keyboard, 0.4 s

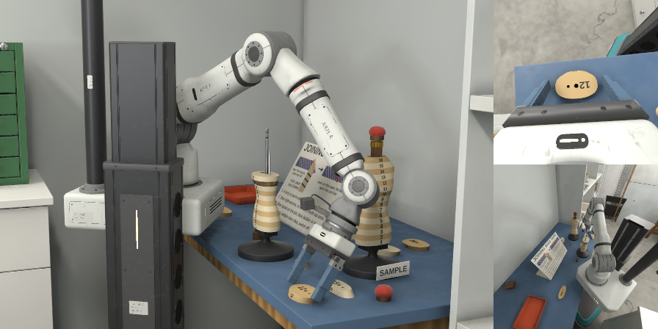R 120 473 1352, -50 85 -19, -35 0 94, 102. Base. Camera 495, 0 17 99, 100 -1 0

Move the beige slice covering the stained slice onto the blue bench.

> a25 r58 w11
